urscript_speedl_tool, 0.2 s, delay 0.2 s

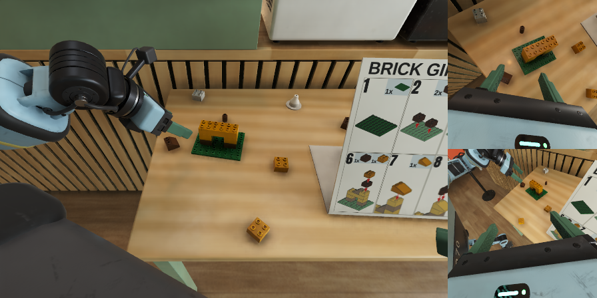R 204 161 93, -64 57 51, 63 1 78, 110. L -108 333 358, 45 80 40, 66 0 -75, 72. Base. Camera 436, 0 76 65, 100 0 0

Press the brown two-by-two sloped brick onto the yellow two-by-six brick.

speedl(in_tool([0.000, 0.000, 0.000, 0.00, 0.00, 0.00]), a=5) # right
rq_move(0) # right
speedl(in_tool([0.000, 0.000, 0.000, 0.00, 0.00, 0.00]), a=5) # left
rq_move(88) # left
set_base([-0.040, 0.140, -0.19])
